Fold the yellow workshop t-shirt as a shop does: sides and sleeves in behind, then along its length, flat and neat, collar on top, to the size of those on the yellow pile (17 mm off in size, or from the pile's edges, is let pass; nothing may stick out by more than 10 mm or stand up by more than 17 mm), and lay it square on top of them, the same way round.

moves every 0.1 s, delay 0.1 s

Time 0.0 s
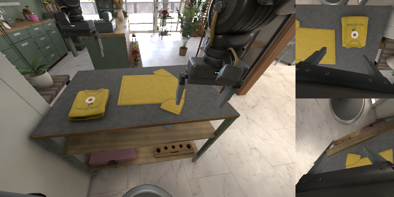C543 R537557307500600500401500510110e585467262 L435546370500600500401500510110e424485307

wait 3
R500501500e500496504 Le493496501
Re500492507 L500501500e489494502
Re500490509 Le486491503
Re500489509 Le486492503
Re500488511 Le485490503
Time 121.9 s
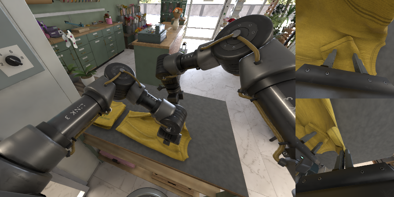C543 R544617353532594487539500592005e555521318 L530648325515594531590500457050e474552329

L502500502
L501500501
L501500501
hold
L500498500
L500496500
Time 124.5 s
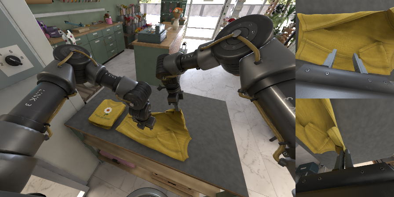C543 R544617353531594487539500592005e555521318 L497635337511597523590500456050e437540336

L475500523495500503500
L475499525495500502500
L475500527495500502500
L475500526496499502500
L484500517
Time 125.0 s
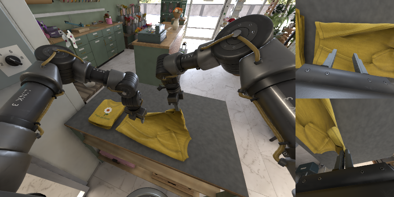C543 R544617353531594487539500592005e555521318 L484635349507599515590500456050e425540336

L493499507499500501500
hold
hold
hold
hold
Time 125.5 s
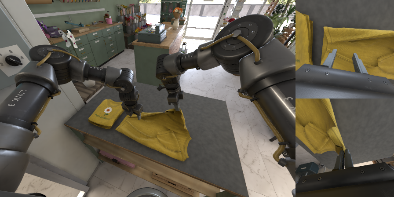C543 R544617353531594487539500592005e555521318 L480635354506599512590500457050e422540335

R498498497
R496496494500501500500
R495495492
R494496491500502500500
R494497492500502500500 L500500500
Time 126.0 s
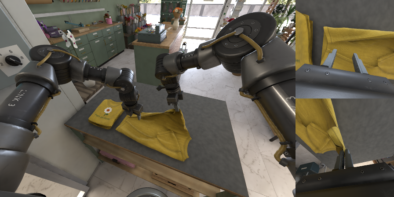C543 R543616351531594486540500592005e555520317 L480635353506599512590500457050e422540335

R495499492500502500500
R495499491500502500500
R495500491
R494501490501501500500
R494503490503500500500
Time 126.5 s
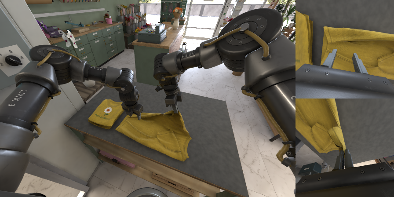C543 R540615347531594486543500590005e556519317 L480635354506599512590500457050e422540335

R494506490505499500500
R495507490505499499500
R495509490505499499500
R494509490505500500500
R494509491505500501500 L500500500
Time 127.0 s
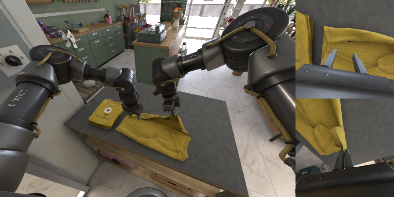C543 R537618342532594493542493591005e557518317 L480635354506599512590500457050e422540335

R495508491505501501500
R496507491505502500500
R495507491505503501500
R495508491505502501500
R495509491506502501500
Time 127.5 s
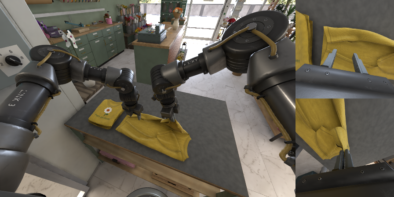C543 R534622338531595500544486589005e559520318 L480635354506599512590500457050e422540335

R496509492506502500500
R496509492505502500500
R496509492505502501500
R496509492505502501500
R496509492505502501500
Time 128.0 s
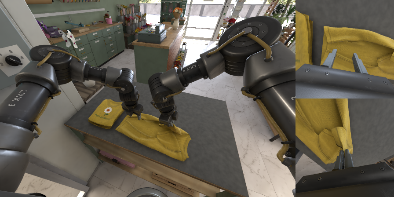C543 R532626334530595508547478585005e558522318 L480635354506599512590500457050e422540335

R496509492505502500500
R496509492505502500500
R497509493505502501500
R498506495
hold
